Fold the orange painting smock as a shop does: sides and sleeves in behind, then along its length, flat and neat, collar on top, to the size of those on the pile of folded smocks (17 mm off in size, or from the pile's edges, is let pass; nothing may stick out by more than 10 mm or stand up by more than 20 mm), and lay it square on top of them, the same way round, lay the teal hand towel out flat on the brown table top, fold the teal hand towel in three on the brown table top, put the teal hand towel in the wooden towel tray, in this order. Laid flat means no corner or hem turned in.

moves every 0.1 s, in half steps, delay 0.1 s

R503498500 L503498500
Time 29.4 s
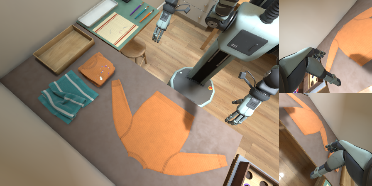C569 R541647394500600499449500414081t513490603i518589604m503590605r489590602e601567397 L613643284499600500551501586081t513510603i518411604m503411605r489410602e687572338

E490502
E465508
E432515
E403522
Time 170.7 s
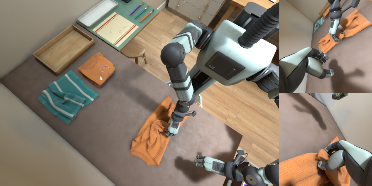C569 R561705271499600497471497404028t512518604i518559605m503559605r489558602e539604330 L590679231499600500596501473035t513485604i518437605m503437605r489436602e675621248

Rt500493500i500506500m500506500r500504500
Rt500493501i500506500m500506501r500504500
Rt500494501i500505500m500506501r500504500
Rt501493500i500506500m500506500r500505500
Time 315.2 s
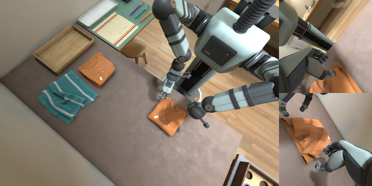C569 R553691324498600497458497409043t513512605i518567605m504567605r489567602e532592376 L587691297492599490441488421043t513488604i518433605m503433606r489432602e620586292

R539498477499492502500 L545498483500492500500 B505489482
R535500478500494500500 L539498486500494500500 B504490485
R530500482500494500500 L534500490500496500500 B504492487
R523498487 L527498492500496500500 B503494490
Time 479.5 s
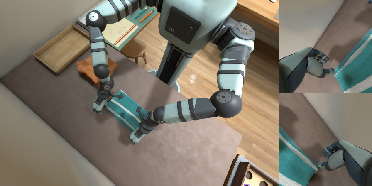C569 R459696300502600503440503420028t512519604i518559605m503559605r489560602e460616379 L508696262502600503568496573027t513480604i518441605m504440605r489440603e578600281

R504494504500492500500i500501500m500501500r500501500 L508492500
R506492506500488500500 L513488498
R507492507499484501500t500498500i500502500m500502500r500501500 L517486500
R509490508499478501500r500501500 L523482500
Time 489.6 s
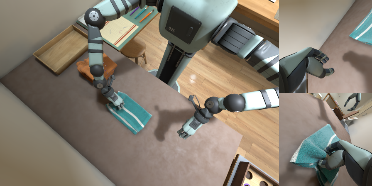C569 R481704311502600498577497436022t513524604i518557605m503558605r489557602e459614381 L566671267495600493564509577027t513480604i518441605m504440605r489440603e648595290

Rt502525491i499486496m500493498
R500504503t503523490
Ri499487496m500494499
R500504503t503520491i500486495r500497500
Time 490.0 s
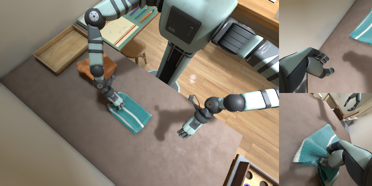C569 R481704311502600498577497436011t513532602i517555605m503556604r489554602e459615381 L566671267495600493564509577027t513480604i518441605m504440605r489440603e648595291

Rm501494498
R500504503i500485495m501493498r500497500
Rt503520491r500497499
R502504504
Rr500497499
hold
R500504503t503521490
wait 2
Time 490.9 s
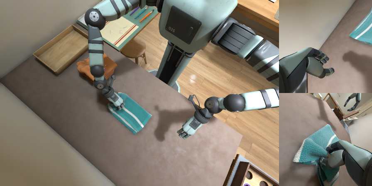C569 R482704311502600498577497436010t513532602i517554605m504554604r489553602e459615381 L566671267495600493564509577027t513480604i518441605m504440605r489440603e648595290

hold
R502500504
R502494504i500485495
R500486503
R500476503500500497500
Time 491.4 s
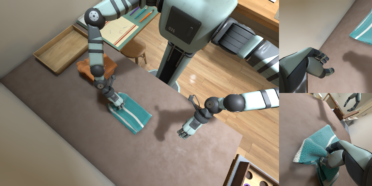C569 R482703311502600498577497436009t514533602i518554605m504554605r489553602e459613381 L566671267495600493564509577027t513480604i518441605m504440605r489440603e649595291

R500464503497500497500m500493497r500497500
R501458501497500497500e492486514
R501454501497500497500
R504454501497500494500
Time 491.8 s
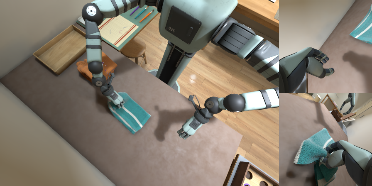C569 R482696311504600497577495436009t514533602i519554605m504554605r489552603e457611383 L566671267495600493564509577027t513480604i518441605m504440605r489440603e649595291

R506450500497500494500
R504450498496500496500
R507452498496500496500r501498499
R507454498496502493500i498484495
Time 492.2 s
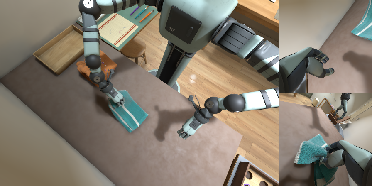C569 R484684310508600494576490436009t514533602i519554605m504554605r489552603e455605387 L566671267495600493564509577027t513480604i518441605m504440605r489440603e649595291

R508454497496502493500
R510454498494502494500
R507452498494502494500t502521490
R507452498496502493500r500497499
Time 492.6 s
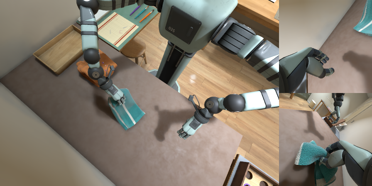C569 R485674308512599489575484435009t513533602i517554605m504554605r490552603e453601390 L566671267495600493564509577027t513480604i518441605m504440605r489440603e649595291

R506452500496502493500
R503452503494502494500e495492517
R502452504494504494500m500492497e495496520
R499452504494504494500i500483494
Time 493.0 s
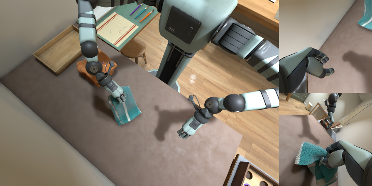C569 R486665308516598486573479435009t513533602i517555605m504554605r489551603e452599393 L566671267495600493564509577027t513480604i518441605m504440605r489440603e649595291

R499452504494504494500
R500452506496504493500
R500452506497504494500
R500452506496504496500m500492497
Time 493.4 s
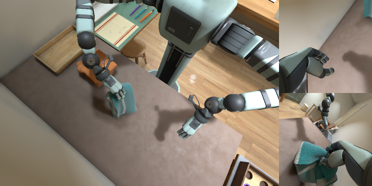C569 R486653308519596482569473433009t513533602i518554606m504554605r489551603e451595399 L566671267495600493564509577027t513480604i518441605m504440605r489440603e649595291

R502452507496504496500
R500452508494504494500
R499456510496506496500t503521490
R497458509496506496500
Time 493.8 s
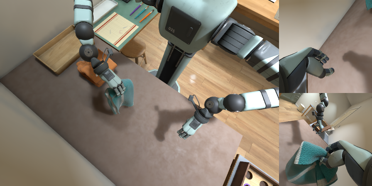C569 R486643309522595478566469432009t513533602i518554606m503554605r489551603e450592403 L566671267495600493564509577027t513480604i518441605m504440605r489440603e649595291

R497464509496504496500
R499470507497504497500
R500478506
R499486504499502499500
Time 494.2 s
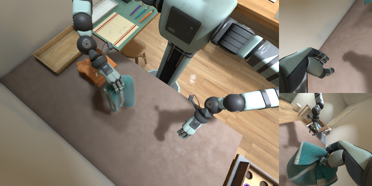C569 R486637310523594475563466430009t513533602i518554606m503554605r489551603e450590406 L566671267495600493564509577027t513480604i518441605m504440605r489440603e649595291

hold
hold
R500498503
hold
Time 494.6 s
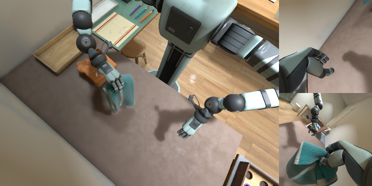C569 R486636310523594475563466430009t513533602i518554606m503554605r489551603e450590407 L566671267495600493564509577027t513480604i518441605m504440605r489440603e649595291

hold
hold
hold
hold
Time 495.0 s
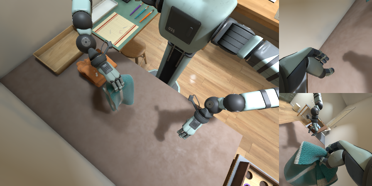C569 R486636311523594475563466430009t513533602i518554606m503554605r489551603e450590407 L566671267495600493564509577027t513480604i518441605m504440605r489440603e649595291

hold
hold
hold
hold
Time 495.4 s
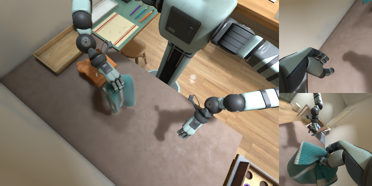C569 R486636311523594475563466430009t513533602i518554606m503554605r489551603e450590407 L566671267495600493564509577027t513480604i518441605m504440605r489440603e649595291

hold
hold
hold
hold
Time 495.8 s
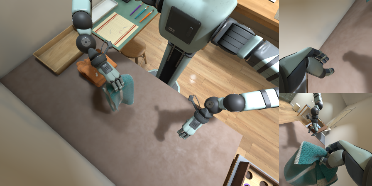C569 R486636311523594475563466430009t513533602i518554606m503554605r489551603e450590407 L566671267495600493564509577027t513480604i518441605m504440605r489440603e649595291

hold
hold
hold
hold
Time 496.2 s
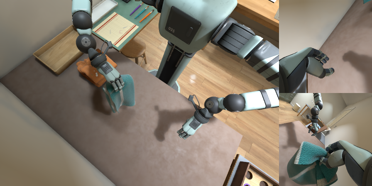C569 R486636311523594475563466430009t513533602i518554606m503554605r489551603e450590407 L566671267495600493564509577027t513480604i518441605m504440605r489440603e649595291

hold
hold
hold
hold
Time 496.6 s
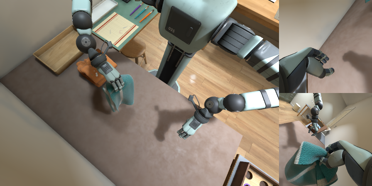C569 R486636311523594475563466430009t513533602i518554606m503554605r489551603e450590407 L566671267495600493564509577027t513480604i518441605m504440605r489440603e649595291

hold
hold
hold
hold
